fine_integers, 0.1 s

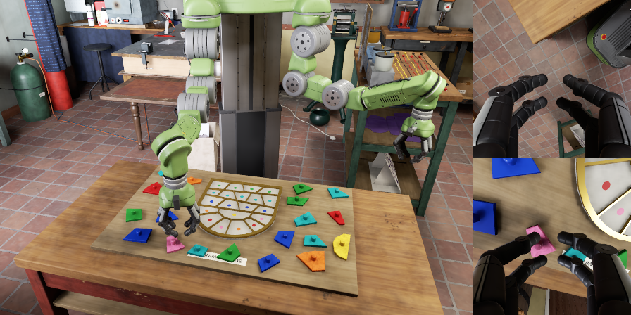R 630 -287 62, -1 0 -100, -2 100 0, 22, tips 18 -23 145, 18 15 144, -18 15 144, -18 -15 144. L 400 488 107, 0 -1 -100, -76 -66 0, 20, tips 18 22 145, 18 -14 145, -18 -14 145, -18 14 145. Base. Camera 1409 -205 716, -87 8 -49, 10 99 -1
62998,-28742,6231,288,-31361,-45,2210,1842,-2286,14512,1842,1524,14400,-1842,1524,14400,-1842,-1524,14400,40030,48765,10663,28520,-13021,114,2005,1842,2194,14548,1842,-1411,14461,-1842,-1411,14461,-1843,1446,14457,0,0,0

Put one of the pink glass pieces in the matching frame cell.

64598,-30151,5964,276,-31421,-11,1157,1842,-1386,14312,1842,724,14200,-1842,724,14200,-1842,-724,14200,39385,49153,10685,28433,-13221,-36,761,1842,1194,14348,1842,-511,14161,-1842,-511,14161,-1842,546,14157,17,-8,-1
